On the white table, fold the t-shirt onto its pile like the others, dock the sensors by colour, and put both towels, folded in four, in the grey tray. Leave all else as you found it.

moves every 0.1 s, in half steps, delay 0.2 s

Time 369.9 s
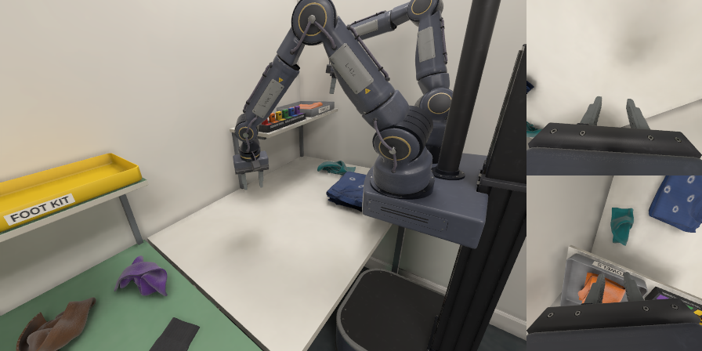C524 R585532561488598515478512403034e649461499 L485590440496597525401500484044e534474407

R525550482500474489500
R524556485502474489500
R522560485502474489500
R522562483502474489500
R520562486500474489500
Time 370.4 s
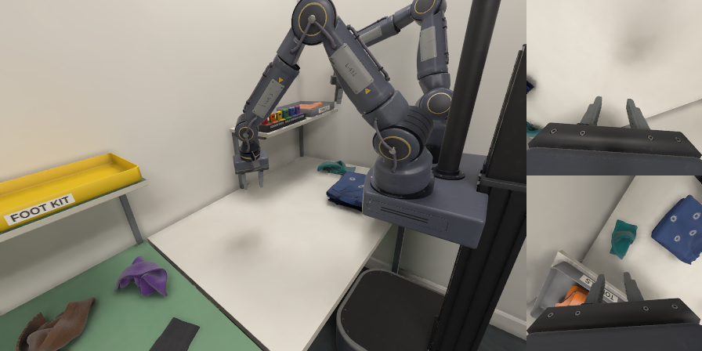C524 R592546556495599515503515401034e650461499 L485590440496597525401500484044e534474407

R521564488500474489500
R522564490502474489500
R521562488503476490500
R522560490503476490500
R519556493501476491500
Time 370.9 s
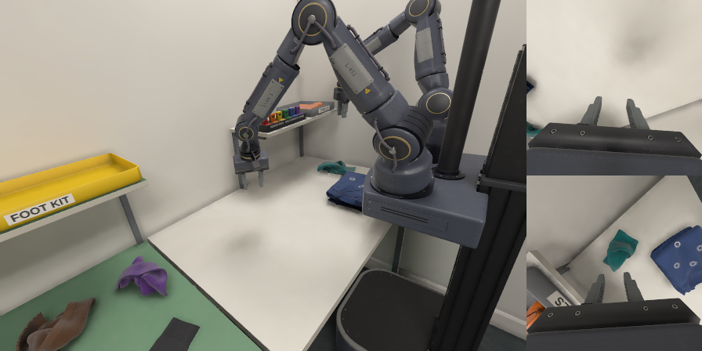C524 R597562553501599515527514405034e647462502 L485590440496597525401500484044e534473407

R519556493500474489500
R521558492502474489500
R521560492503476490500
R521560494501476491500
R522562496501476491500
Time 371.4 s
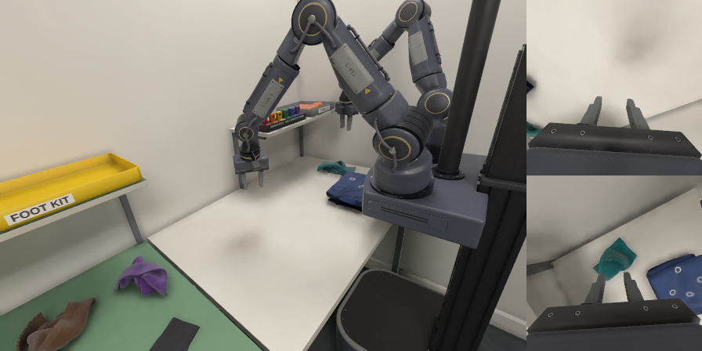C524 R601578552506598518549512414034e640465506 L485590440496597525401500484044e534473407

R522564496503474490500
R523566498503476490500e448524520
R523568498502476489500
R522566501502476489500
R522568502501476491500
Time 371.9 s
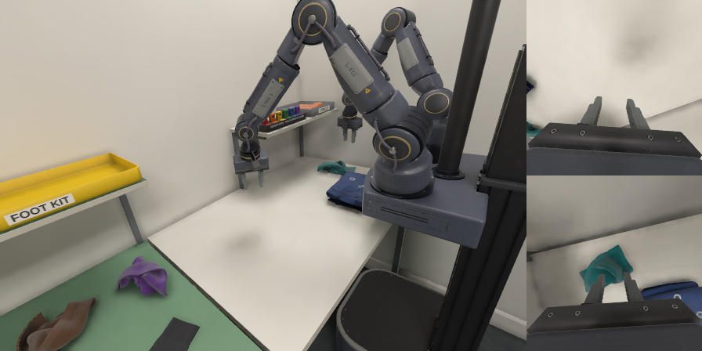C524 R607595551511597521568508427034e629471511 L485590440496597525401500484044e534473407

R522570502501476491500
R520568503503476490500
R518564504503476490500
R516556503502480493500
R511540502500488496500
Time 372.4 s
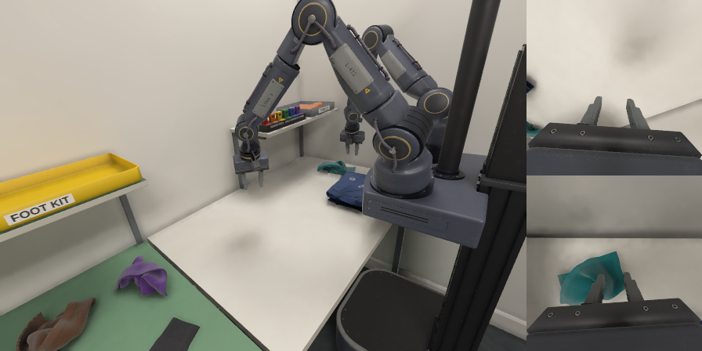C524 R612613552515596525583502444034e612482516 L485590440496597525401500484044e534473407

R508526504501492497500
hold
R502502499
R501498497500500500500
hold
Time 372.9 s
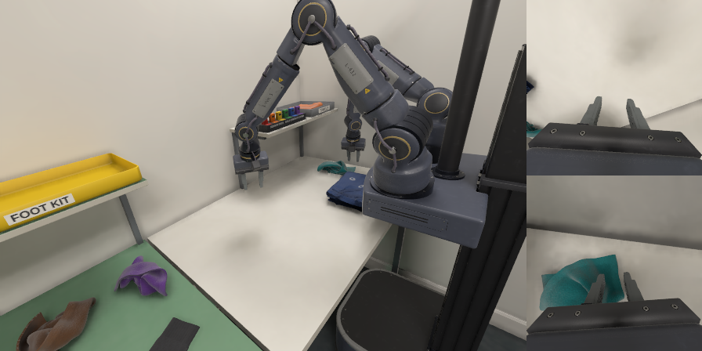C524 R613619553515595527586500449034e605488516 L485590440496597525401500484044e534473407

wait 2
R503502503500500500497
R507506508501498502500
R512510515
R515516522503496503500
R515520524503496503500
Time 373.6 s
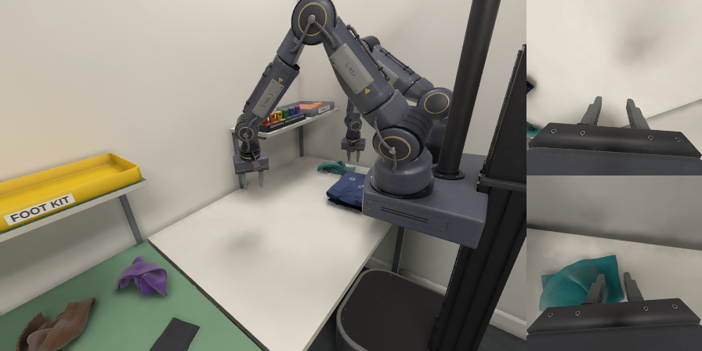C524 R614620554515595527587500450034e605489518 L485590440496597525401500484044e534473407

R515524522501494504500
R514524520502496506500
R513526517504496505497
R506528511503494503500
R503528507503494503500
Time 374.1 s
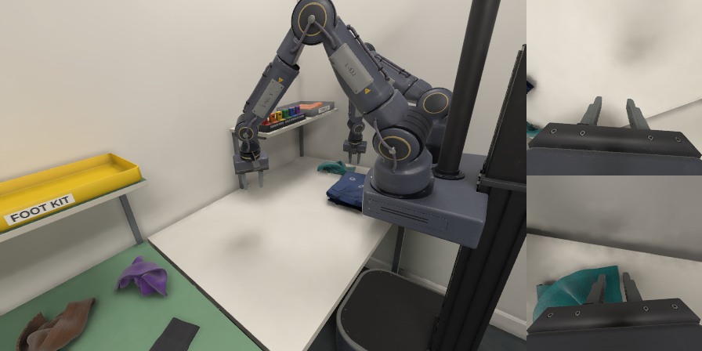C524 R617626560511595529588504453028e600497520 L485590440496597525401500484044e534473407

R504528505
R503526501501498502500
R502520499
R502512499
hold
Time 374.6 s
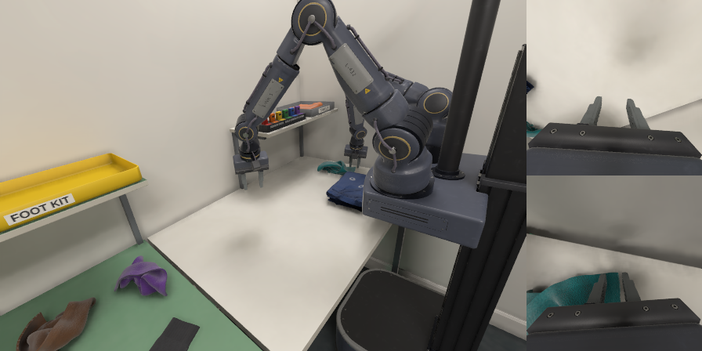C524 R618634562508595531590507456028e593507519 L485590440496597525401500484044e534473407

hold
R502504499501500502500
R500504500501500502494
R498502501501500502500
R496504501501498504490
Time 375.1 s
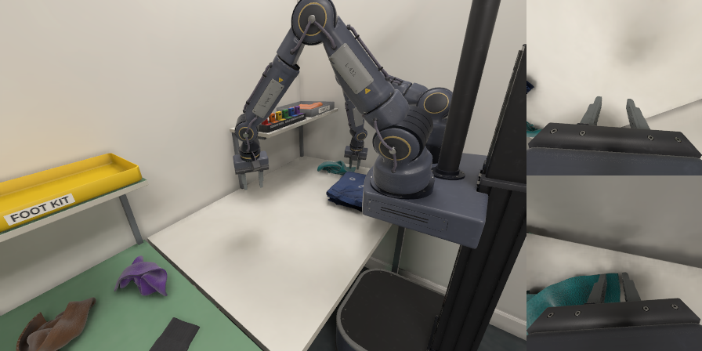C524 R618634562507595531590508456028e592508519 L485590440496597525401500484044e534473407

R496502501
R494504502501498504486
R496504501
R496502501501500502493
R496502501501500502493
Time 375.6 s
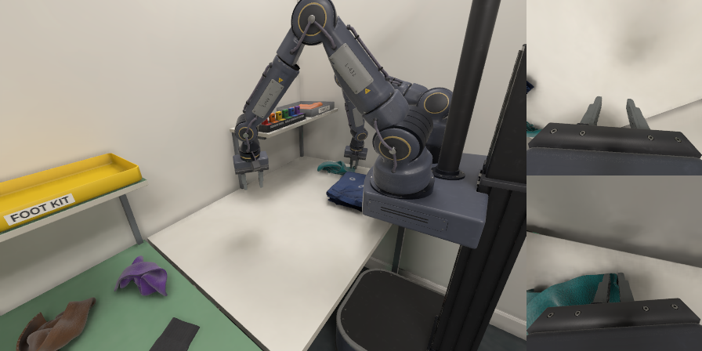C524 R617634562504595532590511457014e591509518 L485590440496597525401500484044e534473407

R498504501
hold
hold
R499504498500500500490
hold
hold
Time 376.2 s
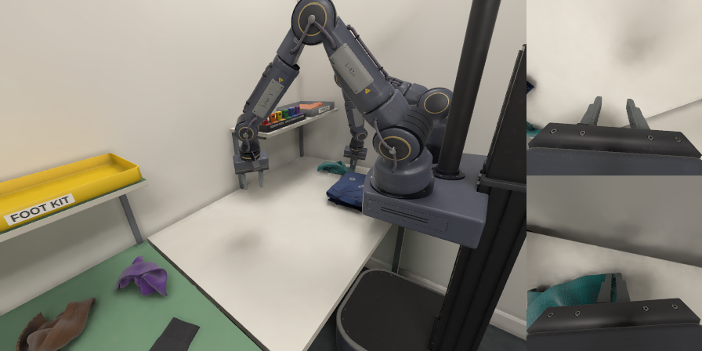C524 R616634563503594533590511457004e590509518 L485590440496597525401500484044e534473407

hold
R499498498
R497490497
R492474495500502504500
R488458492501502508500
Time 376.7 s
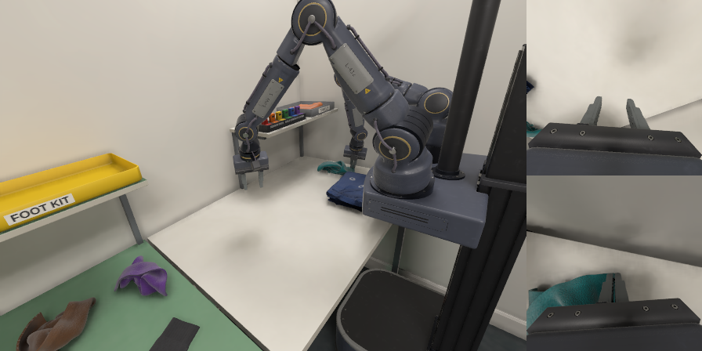C524 R616633562504594533590511457003e591507517 L485590440496597525401500484044e534473407

R486444490502502510500
R486438490503502509500
R484432491503504509500
R484434491502504510500
R484434491502504510500
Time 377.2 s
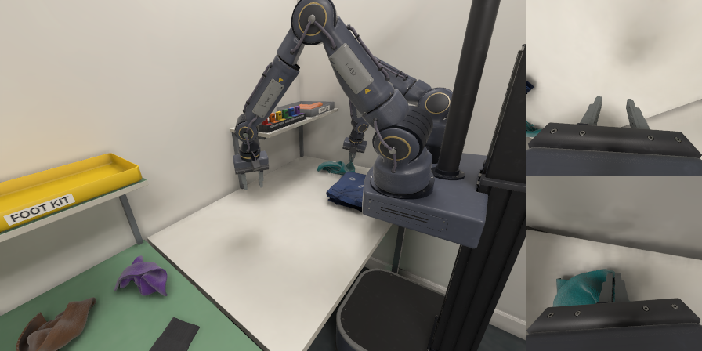C524 R612619560497594535588519456003e598492513 L485590440496597525401500484044e534473407

R483434489502504512500
R481434490502502512500
R481436490502502512500
R482434492502504512500
R483432489502504512500
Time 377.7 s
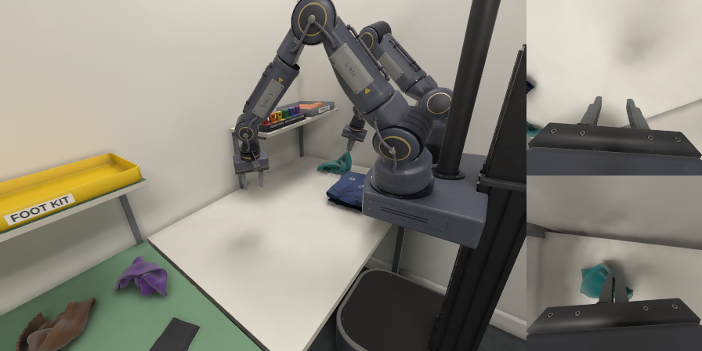C524 R607602558489592536584528454003e614475508 L485590440496597525401500484044e534473407

R486434490502504510500
R486432492502504510500
R489432493502504512500
R491432493502502512500
R493434494502502512500
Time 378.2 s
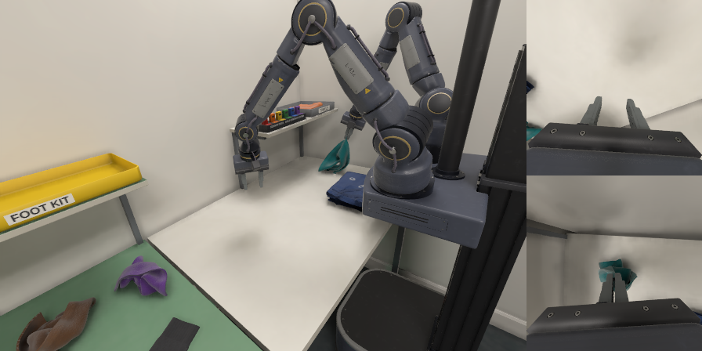C524 R603585556482590539579537452003e638464503 L485590440496597525401500484044e534473407

R495432498502504512500
R495430498502504512500
R495430498504504511500
R495432498504504511500
R495430498503504514500
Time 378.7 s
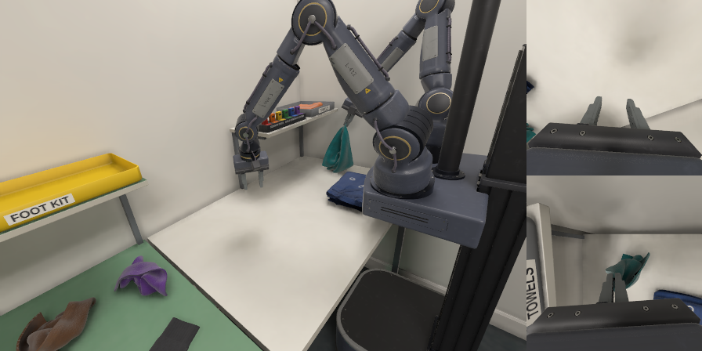C524 R601566555473587542573546450003e659460496 L485590440496597525401500484044e534473407

R497428497503504514500
R497432499502504512500
R497432497502502512500
R495430498502502512500
R494430496502504512500
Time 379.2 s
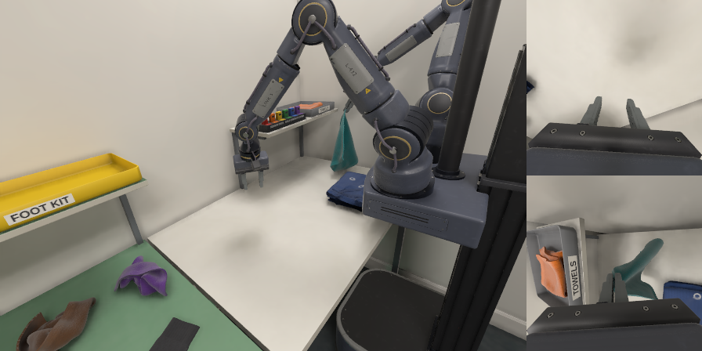C524 R600550555466583544567554449003e675461489 L485590440496597525401500484044e534474407

R494428496502504512500
R495426493504504511500
R495420491504504511500
R496418489502504512500
R493422488502502510500e533514496
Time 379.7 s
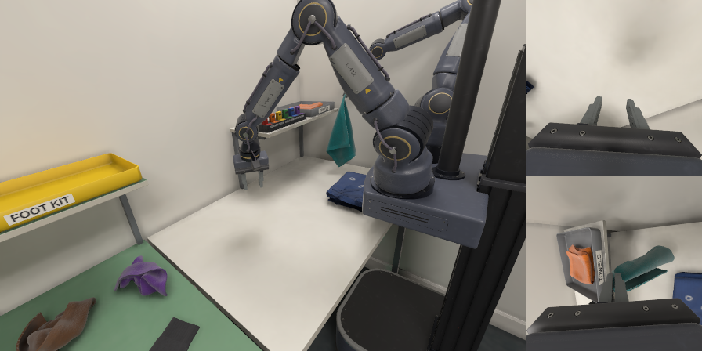C524 R598531553460578547560562449003e686464485 L485590440496597525401500484044e534474407

R493430486502502510500
R492438484503502509500
R489454481503504509500
R485464478503502507500
R479472472500502506500
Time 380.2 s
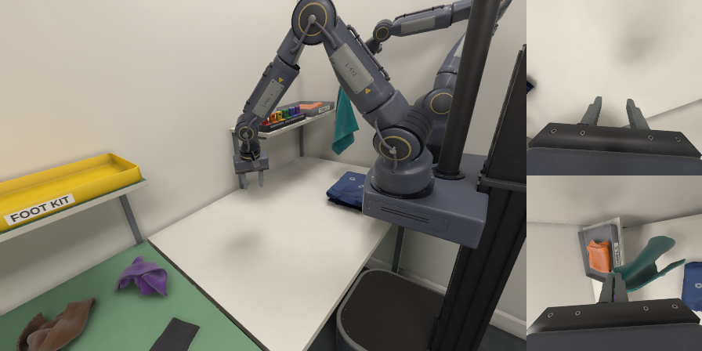C524 R596514550454574550553568449003e692467484 L485590440496597525401500484044e534474407

R475478467
R467480457501500504500
R460482451
R454484445
R449486442501500502500
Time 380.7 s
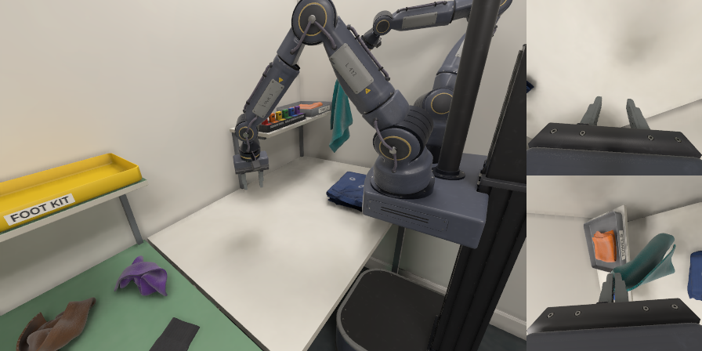C524 R588508540452572551550570449003e690466485 L485590440496597525401500484044e534474407

R449490442500502504500
R455494448
R468496461
R482498475
R493498488
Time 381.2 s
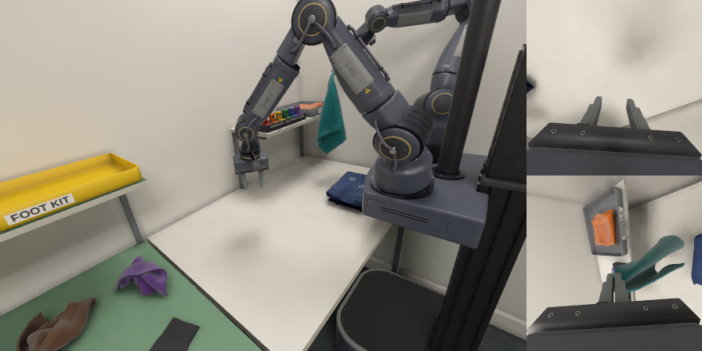C524 R576506527452571551549570448003e683464488 L485590440496597525401500484044e534474407

hold
hold
hold
hold
hold
